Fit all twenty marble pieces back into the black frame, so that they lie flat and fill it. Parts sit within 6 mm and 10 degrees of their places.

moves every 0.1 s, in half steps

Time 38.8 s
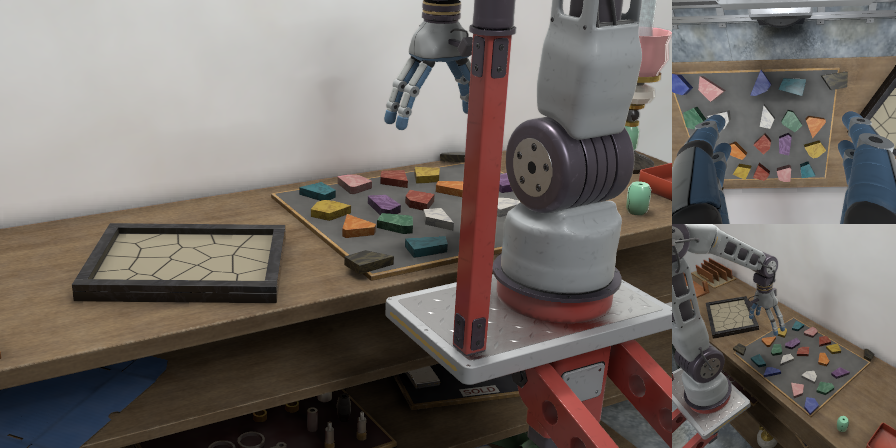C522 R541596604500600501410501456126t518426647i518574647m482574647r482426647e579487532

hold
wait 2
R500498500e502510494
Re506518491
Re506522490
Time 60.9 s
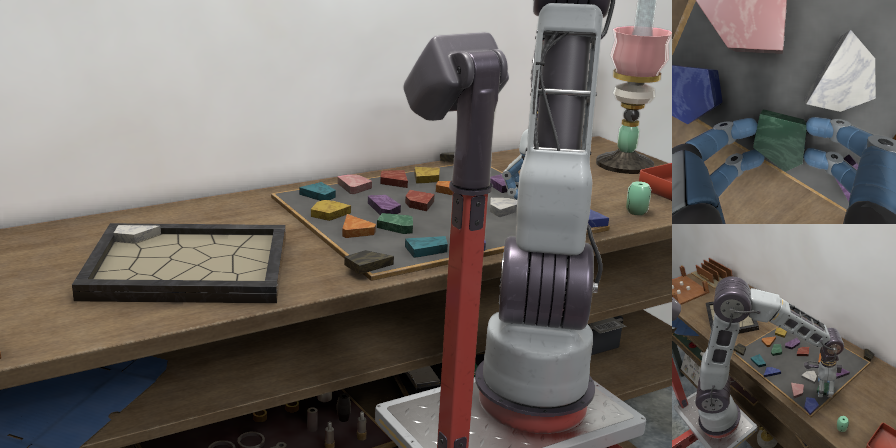C522 R597650648500600501409500540047t518467632i518530631m482529631r482470631e581539570

Rt500502499i500499499m500495500r500501499
Rt500500501m500499500r500501499
Rt500504500i500493498m500495498r500507498
Rt500509497i500487495m500489495r500514495
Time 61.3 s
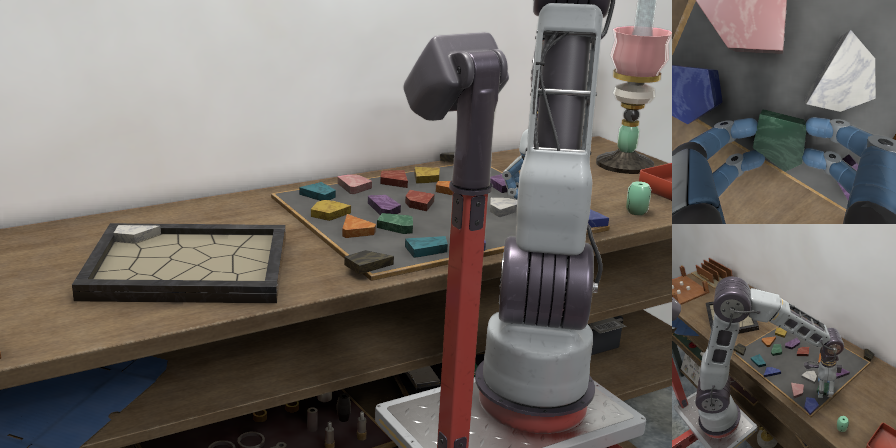C522 R597650648500600501409500540046t518467633i518529631m482527630r482472631e581539570

Rt500512496i500484493m500486493r500517493
Ri500484494m500486495
Ri500485495
hold
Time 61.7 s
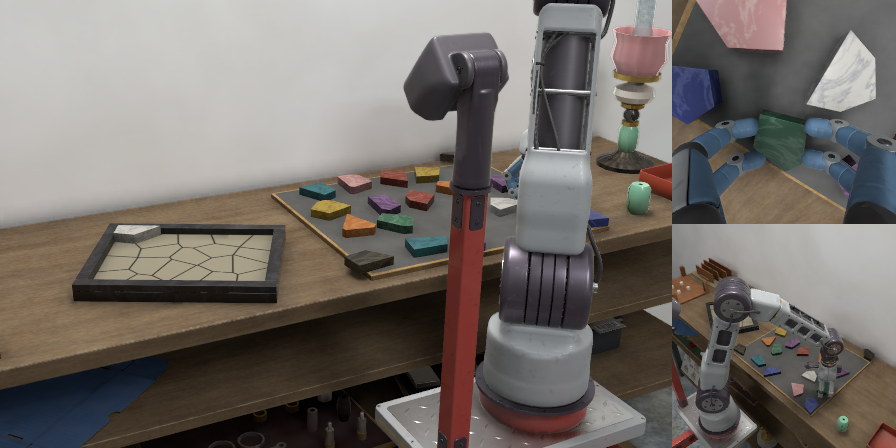C522 R597650648500600501409500540044t519468632i518528630m482526629r482472631e581539570

hold
R500496500
R500488500
R498474499
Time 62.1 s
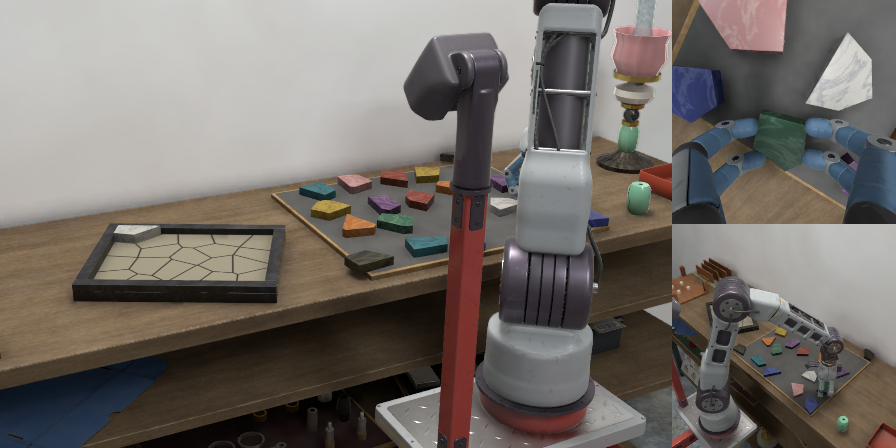C522 R597648648500600501409500540044t519468633i518528630m482526630r482472631e581539569

R491464496500502500500
R465464486500506500500
R437470474500510500500
R415482464500512500500
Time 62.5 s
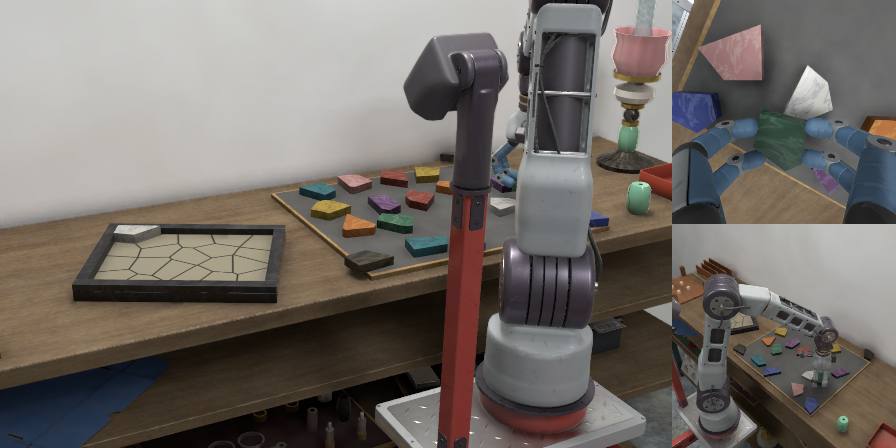C522 R588641644501600501411500545044t519468633i518528630m482526630r482472631e578537562

R404490459499512502500
R401496458499512502500
R401498458499514502500
R399500457498514499500
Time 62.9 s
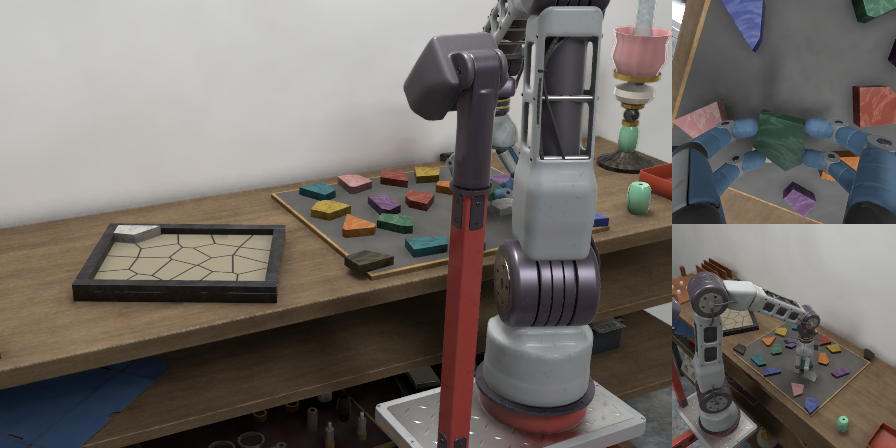C522 R567641635501600501416500554044t519468633i518528630m482526630r482472631e574535553

R399498457498514499500
R399500457499514502500
R401498458499514502500
R401500458499514502500
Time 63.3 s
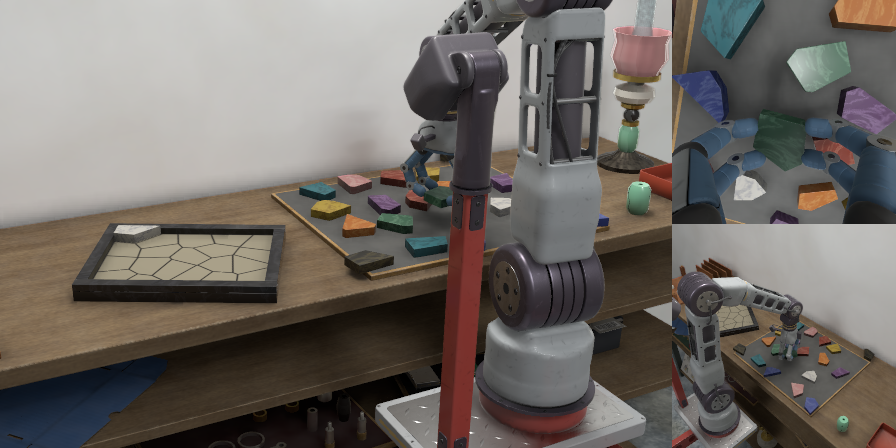C522 R545641625501600501422501562044t519468633i518528630m482526630r482472631e573535548

R398500459499514502500
R398500459499514502500
R399500457499514502500
R399498457499514502500
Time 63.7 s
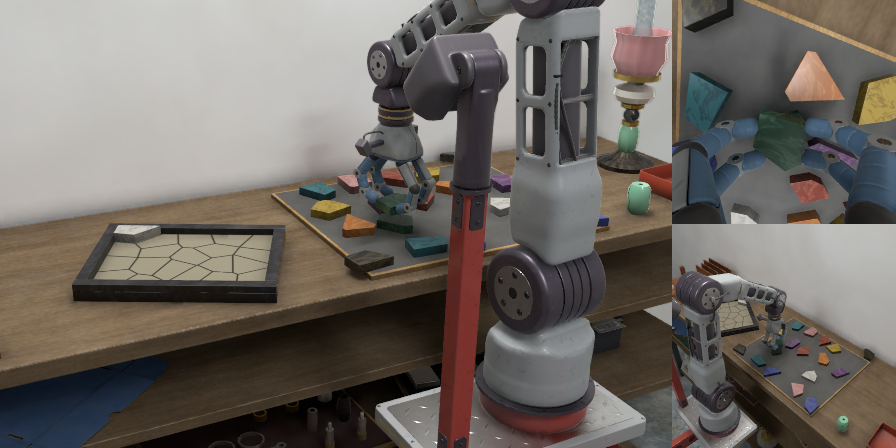C522 R524641616501600501429500570044t519468633i518528630m482526630r482472631e570535548

R398500459499514502500t500511495i500486496m500488496
R398500459499514502500
R399500457499512502500
R401500458497512501500
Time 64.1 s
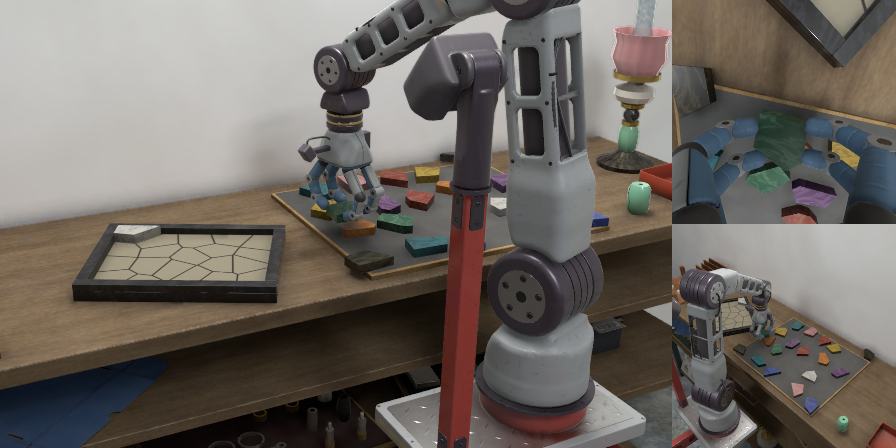C522 R505641608501600501435500576044t519468632i518529630m482526630r482473631e564535551

R400500459497514501500
R398502459499514502500
R399502457500514500500
R399500457500514500500
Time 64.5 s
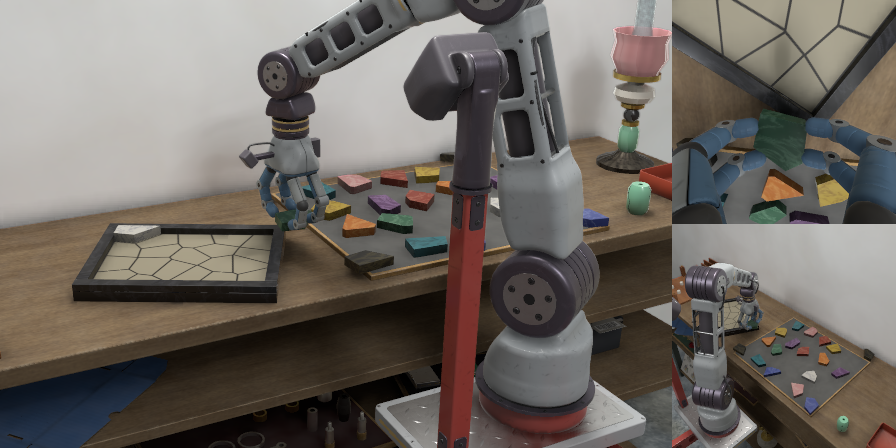C522 R483641599501600501443500582044t519468632i518529630m482526630r482473631e553538554

R401500458499514502500
R401500458499514502500
R401500458499514502500
R401502458499512502500
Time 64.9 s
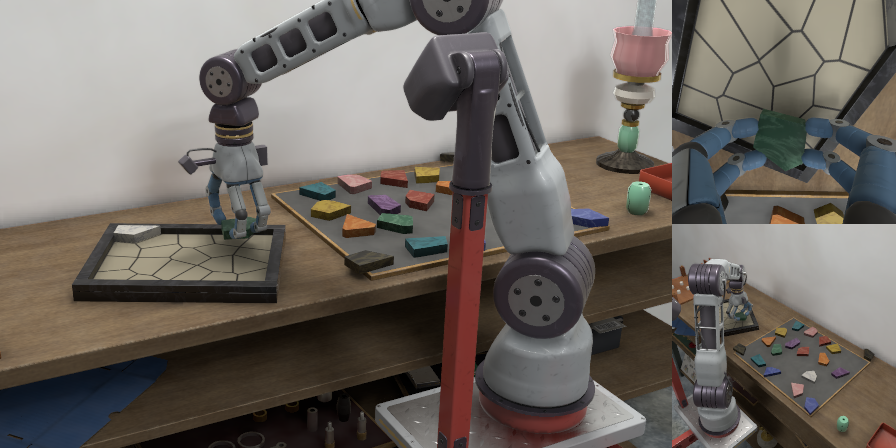C522 R462641590501600500453500588044t519468632i518529630m482526630r482473631e540542556

R403502458499512502500
R401500458500514500500
R401500458500514500500
R401502458499514502500
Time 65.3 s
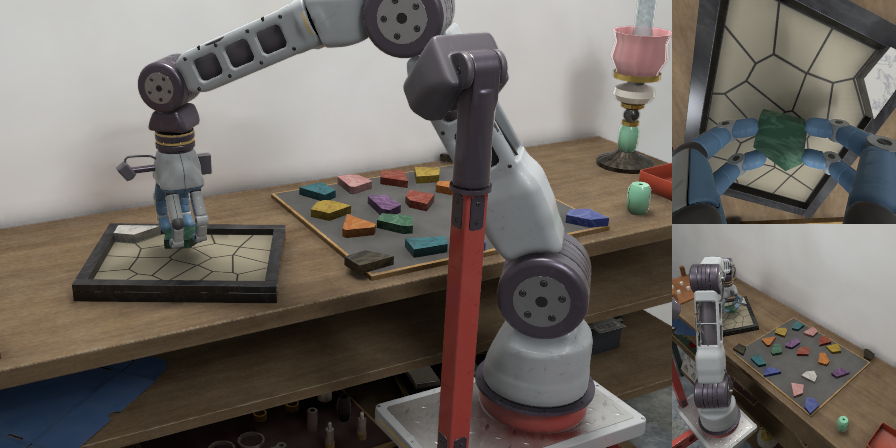C522 R437641580501600500463500593044t519468632i518529630m482526630r482473631e524549556

R404502459499514502500
R415504464500512500500
R432506470500508500500
R454506479499506502500
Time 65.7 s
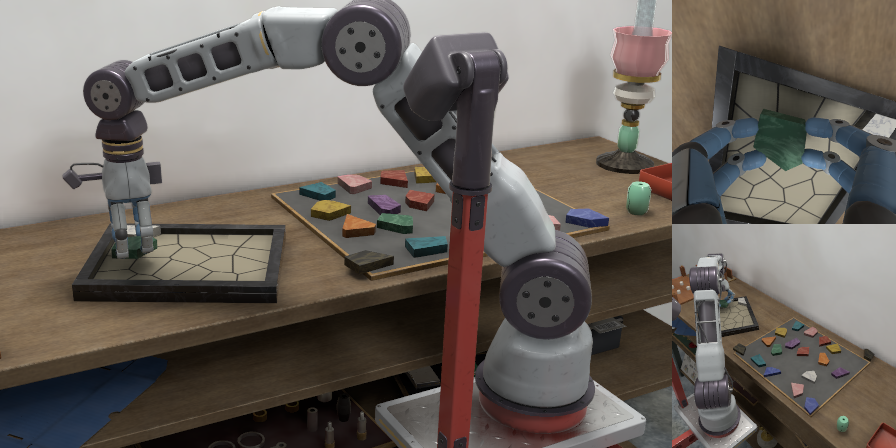C522 R421641573501600500470500596044t519468632i518529630m482526630r482473631e510558554

R474508489499504502500
R489506495
hold
hold
hold
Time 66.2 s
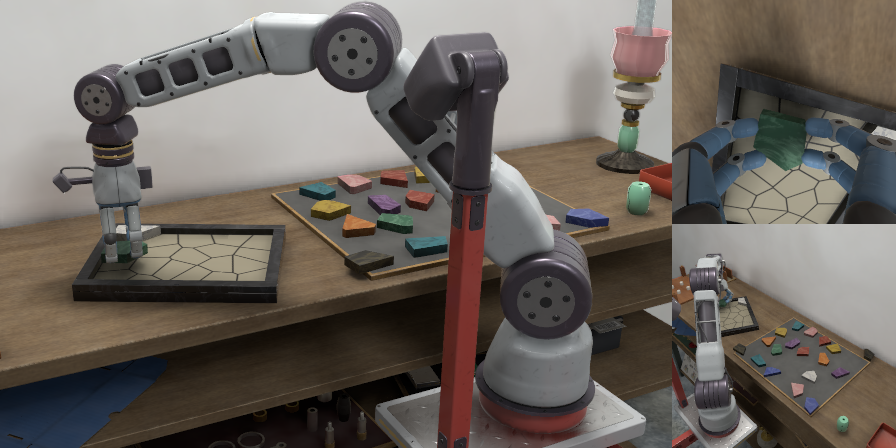C522 R418643572500600500472500596044t519468632i518529630m482526630r482473631e507560554

R500514504501502498500t500506497i500492498m500493498r500508497
R500528506t500500499i500499500m500499500r500501500
R500526504t500499501i500501500m500501500r500499500
R499512502t500499502
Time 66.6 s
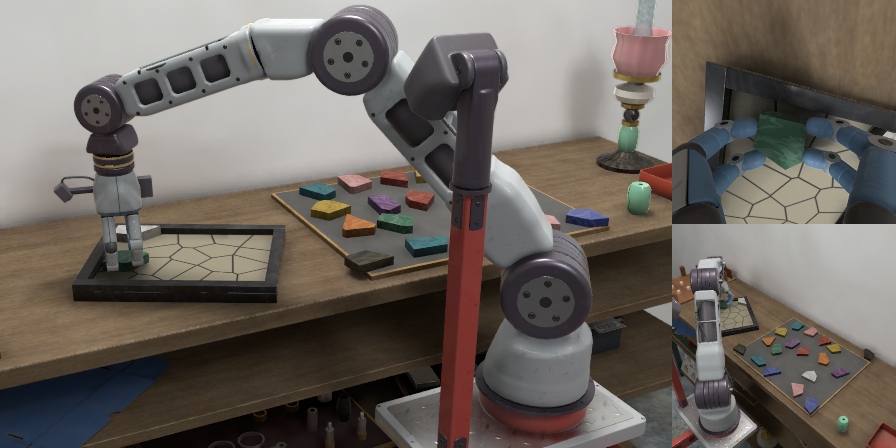C522 R418647573501600500472500596047t519467632i518530631m482527631r482472631e506561555

R500506500t500499503m500501500r500499500
R500502500499500502500i500501500m500502500r500498500
R500496500493500501500t500495506i500505503m500505500r500495501
R502492501486502498500t500493506i500505504
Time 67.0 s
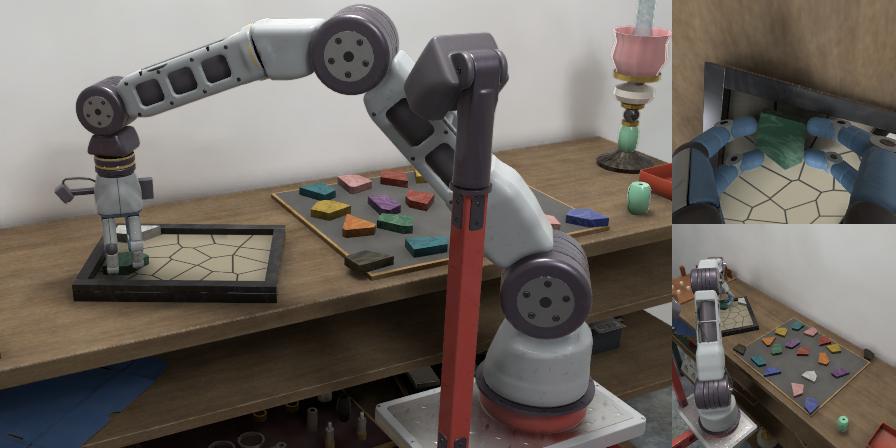C522 R418647573500600498473502596051t519465637i518532631m482529630r482469631e506561555

R504488500483510495500t500498502i500504504m500504502r500496503
R507488499483518495500m500504505r500497504
R508492501488524497500t500504496
R509498504496526498500t500502496m500502503
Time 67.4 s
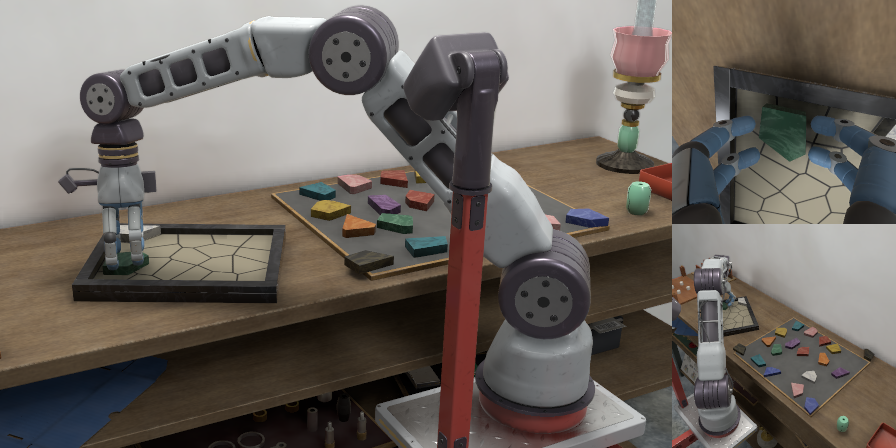C522 R419645572502599487482513597057t519463639i518536635m482534634r482465635e506561558

R511500500500528500500
R509500493500526500500t500500499
R503498486500516500500
R497500481
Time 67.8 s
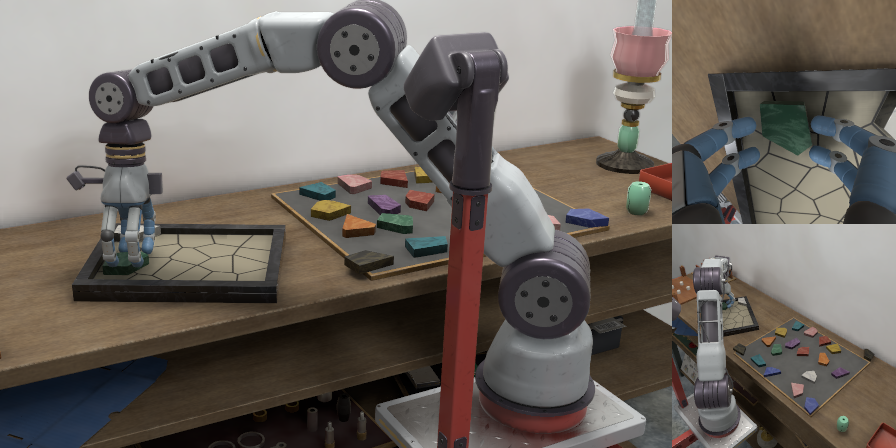C522 R421645571500599486501514599055t519464635i518536635m482536635r482465635e509559557

R492500477
R490500472
R490500472
R491500475
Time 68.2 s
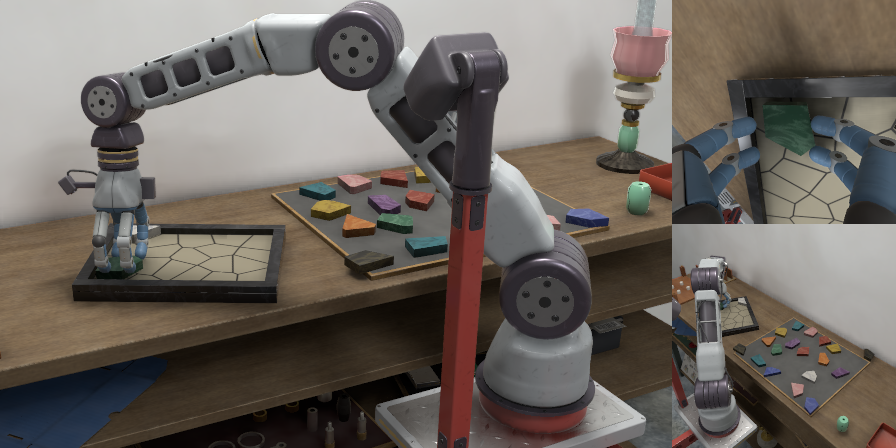C522 R420645566500599487501513599055t519464635i518536635m482536635r482465635e508560555

R492500477
R494500483
R496502490
R498502495
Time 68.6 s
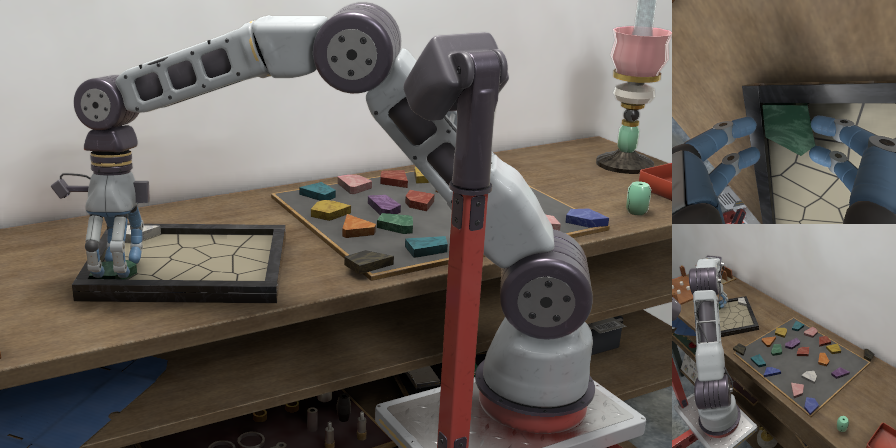C522 R418645562500599487501513599055t519464635i518536635m482536635r482465635e507560554

R499500497
hold
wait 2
R501496503t500499502i500501502m500502502r500498502
R500492504
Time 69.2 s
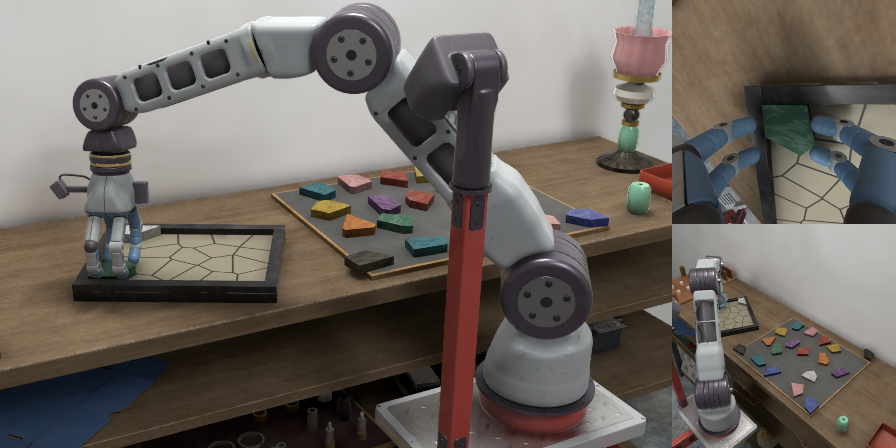C522 R418645562500599486501514599056t519464636i518536636m482536636r482464636e507560553

R503478508i500501502
R511466511500498500500m500500501
R531466530500494500500
R552476551502490501500
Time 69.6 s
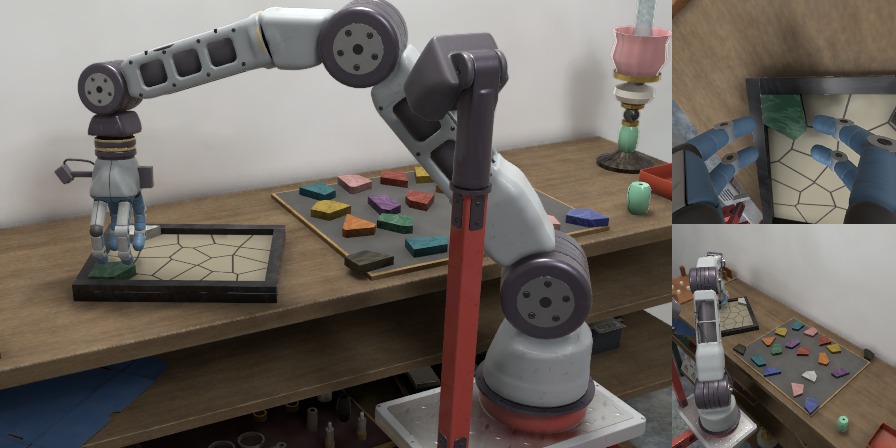C522 R421639565500599487499513599058t519463637i518537638m482538638r482462637e510557554

R570488567503488499500
R578494573503488499500
R581498578503488499500
R581498578502486501500
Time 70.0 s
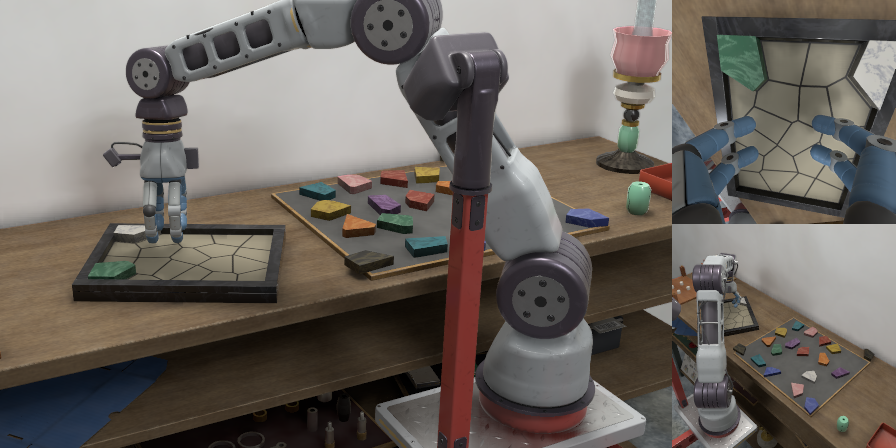C522 R437637580501599488491512599058t519463637i518537638m482538638r482462637e522551559

R581500576502486501500
R581500576504488500500
R583500577504488500500
R582500579503486499500
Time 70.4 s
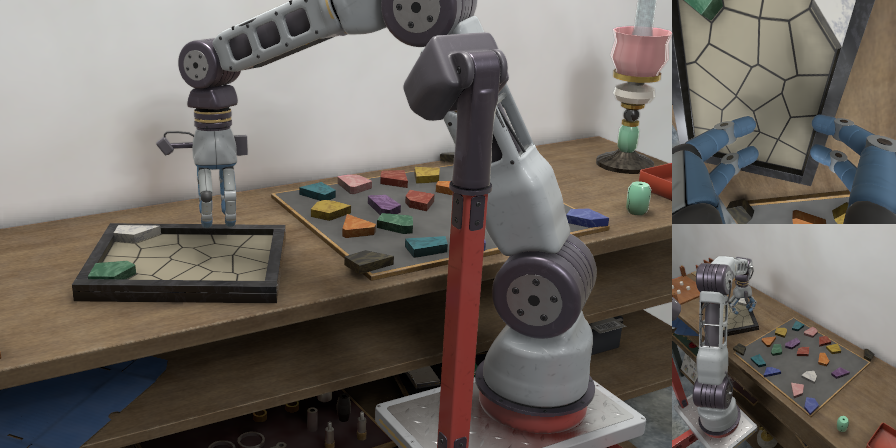C522 R453637595501600490482510598058t519463637i518537638m482538638r482462637e533546563

R581498578503486499500
R581500576504488500500
R581498576504488502500
R581500578502488501500
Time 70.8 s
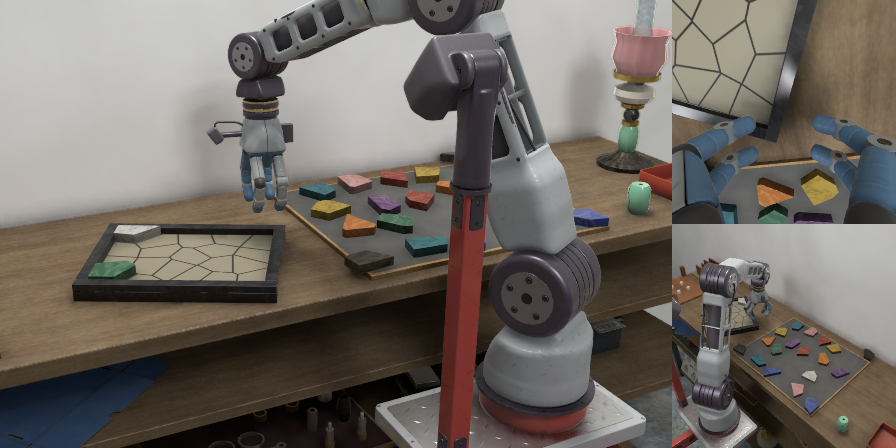C522 R473637613502600492471508595058t519463637i518537638m482538638r482462637e542543566

R581500578503486499500
R581500576504486500500
R583500577504488500500
R583500577504488500500
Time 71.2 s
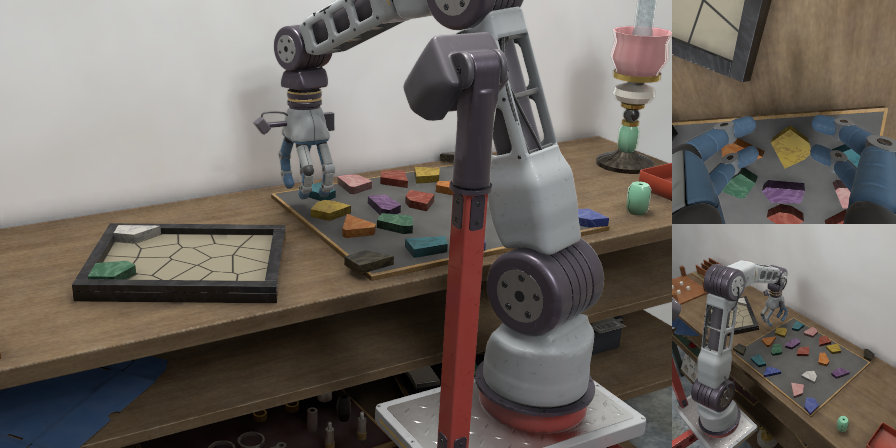C522 R490637630502600494462506592058t519463637i518537638m482538638r482462637e548542570

R581502576502486501500
R581500576502486501500
R582500579504488500500
R582500579504488500500
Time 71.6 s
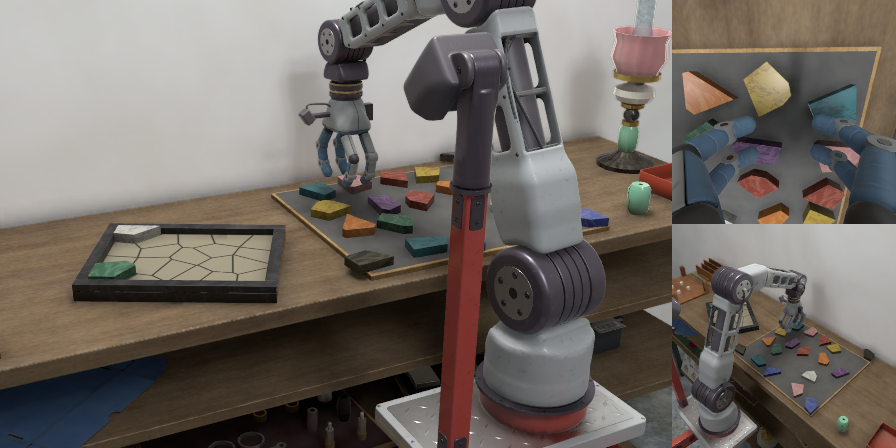C522 R508637647502600496453504588058t519463637i518537638m482538638r482462637e553543575

R581502576502488501500
R581502576502486501500
R581500576504486502500
R583502577504488502500
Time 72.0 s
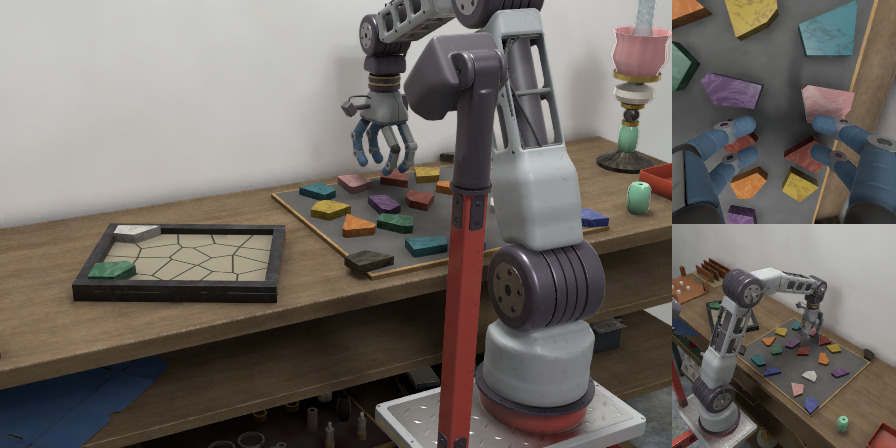C522 R524637661501600497445503584058t519463637i518537638m482538638r482462637e558545583

R583504577504488500500
R579510575504488500500
R567516564502488501500
R553524550502490501500
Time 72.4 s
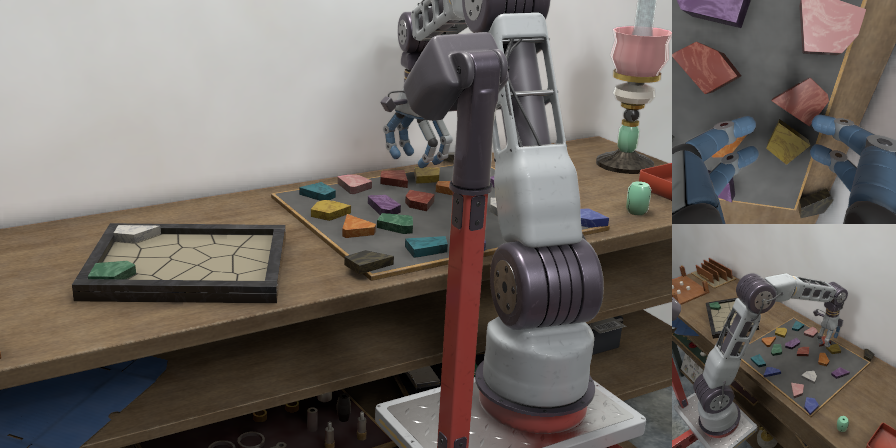C522 R542639679500600499437501578058t519463637i518537638m482538638r482462637e563549593

R533528531
R516524513503496499500
R503514503
R500504500
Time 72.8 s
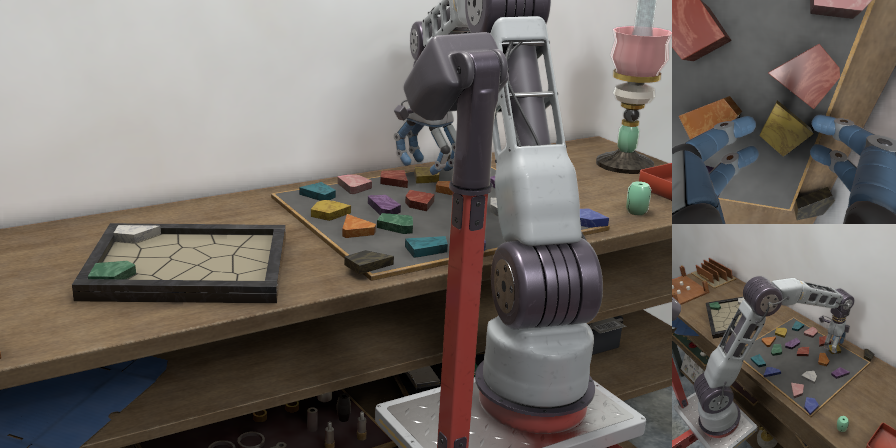C522 R547644683500600500434500575058t519463637i518537638m482538638r482462637e564551597

hold
hold
R502510501t500501498i500498498m500498498r500502498
R504522502499502502500t500505493i500495493m500495493r500505493
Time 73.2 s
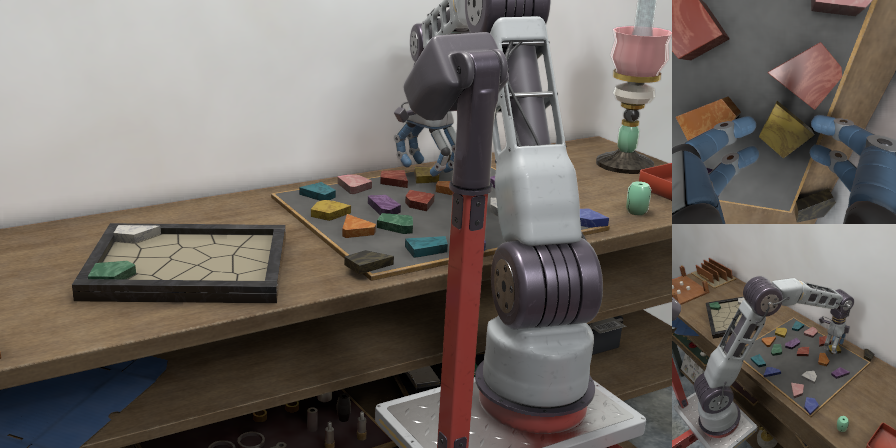C522 R547646683501600500434500575055t519464636i518536636m482536637r482464636e564551597

R504526502r500505494
R501520503i500496496m500496495r500505496
R500512500i500496499m500495498r500505499
R500506500i500496499
